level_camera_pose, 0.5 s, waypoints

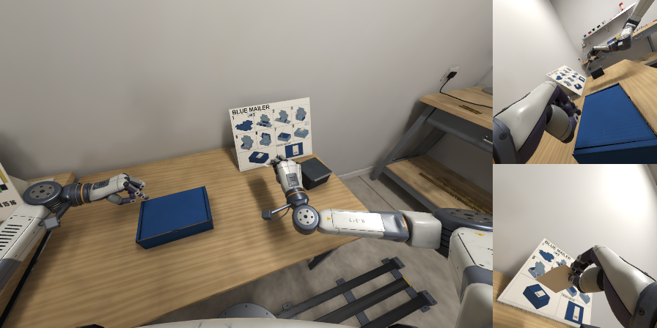R 105 430 426, -17 47 87, -9 -89 46, 0, tips 15 43 124, 23 56 125, 6 55 124, -10 43 56, -22 42 51. L -347 475 316, 57 81 16, -68 57 -45, 0, tips 21 -44 80, 17 -47 124, 6 -44 74, -10 -40 66, -22 -39 60. Base. Head 0 45. Camera 615, 0 71 71, 100 0 0
R526608357483547587491411546000t500500500i500500500m500500500r500500500l500500500 L413619329557581516432557455000t500500500i500500500m500500500r500500500l500500500 B500500500 E500500

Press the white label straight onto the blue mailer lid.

R479608338488547588494412546000t500504498i499498499m500498499 Lt500500499i500499501l500501500
